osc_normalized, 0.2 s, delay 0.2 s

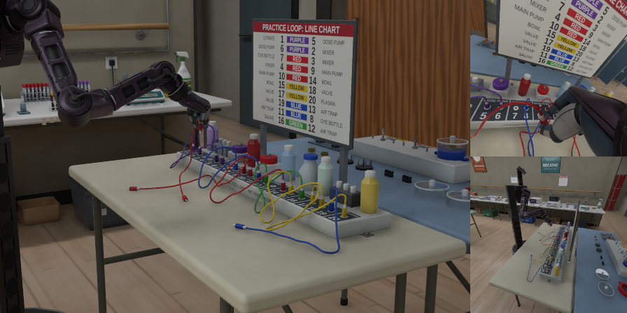R 226 -584 194, 30 4 -95, 24 -97 3, 2, tips 12 28 104, 14 47 105, 5 38 53, -9 36 47, -18 35 43. Base. Camera -1534 -1195 526, 94 27 -22, 28 -96 0

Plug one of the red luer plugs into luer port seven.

[0.130, -0.076, -0.039, -0.012, -0.146, -0.327, 1.00, 0.006, 0.019, -0.008, 0.005, -0.021, -0.012, 0.000, 0.000, 0.000, 0.000, 0.000, 0.000, 0.000, 0.000, 0.000, 0.000, 0.000, 0.000]
